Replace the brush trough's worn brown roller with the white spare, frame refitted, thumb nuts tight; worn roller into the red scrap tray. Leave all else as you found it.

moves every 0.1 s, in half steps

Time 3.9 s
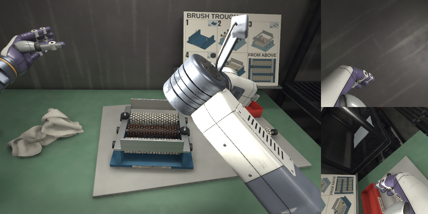C535 R543550361513518598590538481096t515488623i521606624m504606625r487607622l472604602e559579269 L425540392578486561562509422096t515512623i521394624m504394625r487393622l472396602e340600334

hold
B500496494
B500486479
B500473461
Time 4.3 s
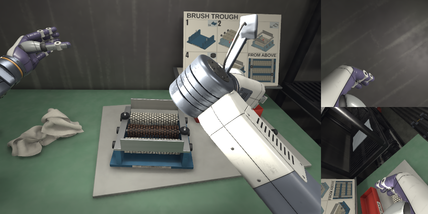C535 R549550356517518597590538477096t515488623i521606624m504606625r487607622l472604602e561579266 L433540392580485558559509420096t515512623i521394624m504394625r487393622l472396602e344600336

B501464448
B502462445
B503467451
B503479469
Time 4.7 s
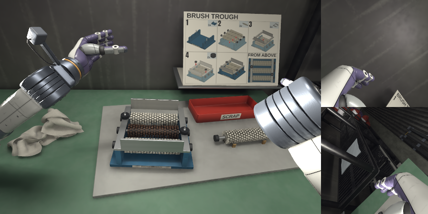C535 R582551337530518594585539465096t515488623i521606624m504606625r487607622l472604602e578579246 L472540389588486546547510412096t515512623i521394624m504394625r487393622l472396602e373600347

hold
hold
hold
hold
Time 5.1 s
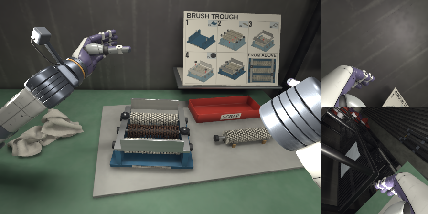C535 R581550336531518593585538464096t515488623i521606624m504606625r487607622l472604602e580579243 L471540389588485545547509412096t515512623i521394624m504394625r487393622l472396602e377600348

hold
hold
hold
hold
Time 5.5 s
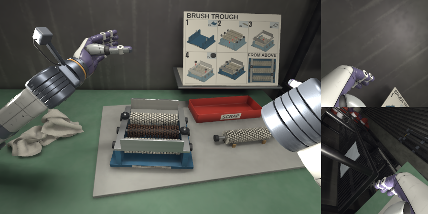C535 R582550336531518593585538464096t515488623i521606624m504606625r487607622l472604602e580579243 L472540389588485545547509412096t515512623i521394624m504394625r487393622l472396602e377600348

R493514514499490510500t500509501i500491501m500491500r500491500l500493504 L498498500498506504500t500491501i500509501m500509500r500510500l500507504
R488532531497478524500t500512501i500488501m500488500r500488500l500491505 L500498500495512510500t500489501i500512501m500512500r500512500l500509505
R469548552500462546500t500512501i500486501m500488500r500488500l500491504 L498496504491522518500t500488501i500514501m500512500r500512500l501509504
R451552563505450560500t500512500i500489500m500488500r500488500l501490504 L498496504489528525500t500488500i500511500m500512500r500512500l501510504
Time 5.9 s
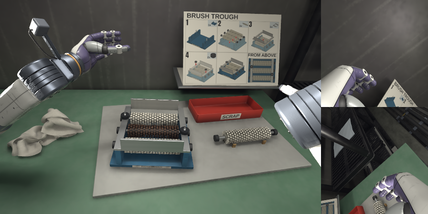C535 R577557343510522597580556479078t515500624i521592626m504594625r488594622l472595607e580581244 L472540389593495536536509407078t515500624i521408626m504406625r487406622l472405607e374597349

R435542563511448570500t500513500i500488500m500488500r500488500l501492503 L496496504489528527500t500488500i500512500m500512500r500512500l500508503
R429530558516450575500t500512500i500489500m500488500r500488500l500483502 L496496502489528527500t500488500i500511500m500512500r500512500l500515502
R424510548520456579500t500512500i500489500m500488500r500488500l500487501 L498496504491528526500t500488500i500511500m500512500r500512500l500513501e456438502
R424496542522460581500t500503500i500498500m500499500r500494500l500494499 L498494504493528526500t500499500i500500499m500503500r500506500l500506499
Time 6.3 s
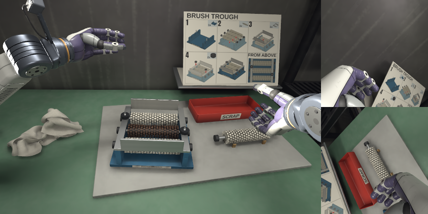C535 R561562354470504595543590509049t515515624i521578626m504579625r488579622l472578610e579588245 L472540389597514517516508402050t515486624i521422626m504421625r488421622l473421610e365587350

R428480536522466583500t501519497i500491499m500495499r500495500l500499499 L498496504495528526500t501489499i500506499m500503499r500505500l500502499
R434472533522470585500t500502500i500496500m500495500r500496500l500499500 L498494504497530528500t500498500i500504500m500504500r500503500l500502500
R441464531518476587500t500502500m500495500 L498496504498530530500t500496500i500505500r500503500
R447460531513480589500t500501500i500498500m500499500r500498500 L500494504500532530500i500500501m500501500
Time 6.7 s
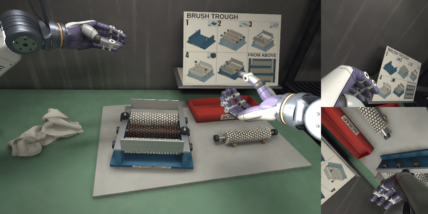C535 R548554361461470587483595526039t515520624i521574626m504575625r488575622l472577610e577596250 L472540389594533497494507400042t515482624i521426625m504425625r488425622l472423609e360576349

R455458528507482590500t500499500i500501500m500499500l500499500 L500496504502532530500t501481496i500509498m500504499
R461462530503484590500 L502496504504532530500t500499500i500501500m500501500
R466466532497484590500i500501500 L502496502506534532500t501488498i500507499m500505500
R470470536491486591500 L504496502508534532500t499509502i500496501m500499501
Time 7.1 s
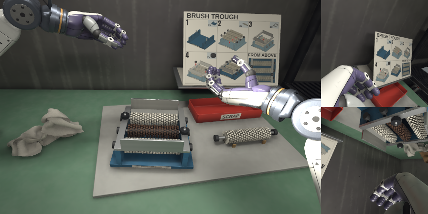C535 R541546367478450584429567521039t515520624i521574625m504574625r488575622l472576609e575603258 L472539389582552478471506405029t516473623i521430625m504428625r488425622l472424610e363568350

R470476538484486589500 L504498502510536532500m500499500
R470484542480486589500 L504502502512536531500t499508501
R468494544474486585500 L502514502513536529500i500498500
R466502546470484584500 L504530500515536529500
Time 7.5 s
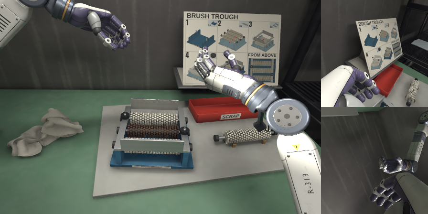C535 R536543376500457590401515507039t515520624i521574625m504574625r488575622l472576609e571608267 L472542389562570465447504415039t515480624i521426625m504426625r488425622l472424610e372562351

R462508546468486584500 L504550500519536529500
R460512546464486582500 L506562500521536529500
R462516542464488574500 L504564500521534525500
R466518538465490566500 L504560498519532521500
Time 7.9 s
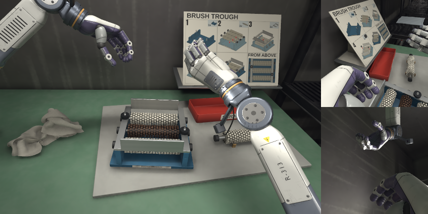C535 R529547385509482598407462501039t515520624i521574625m504574625r488575622l472576609e572604271 L472554388539584463427504431040t515480624i521426625m504426625r488425622l472424610e378561352

R470520532469492558500 L504556498519530519500
R475518525474494549500 L502548498517526517500
R481518521476496543500e518420501 L502540500517522513500e508502502
R483516519478498539500 L502536498515520511500
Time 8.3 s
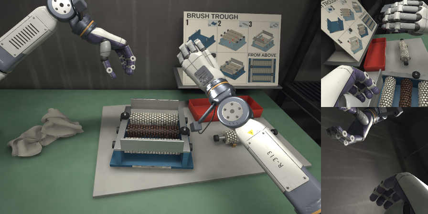C535 R524551391507503600426434507039t515520624i521574625m504574625r488575622l472576609e577589271 L472564388523592468416502446040t515480624i521426625m504426625r488425622l472424610e382563352

R483518521474500543500 L502542498517522511500
R478532531465502556500 L504558496525530515500
R480540537457506570500 L504574496531538516500
R484548539452514577500 L504582496535542516500
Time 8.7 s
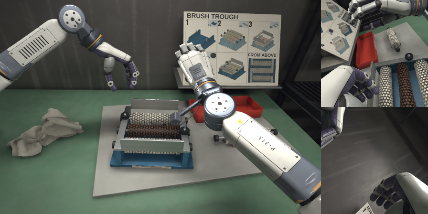C535 R520558397503529596459413528039t515520624i521574625m504574625r488575622l472576609e577580276 L472576388508598481406501466040t515480624i521426625m504426625r488425622l472424610e383566353

R490552533452522575500 L502580496535540512500
R497554524449528571500 L502578494528534509500
R507554516451536567500e482484545 L498568496520524505500e486532501
R514556505449544563500e480480547 L500554498512514503500e488524499
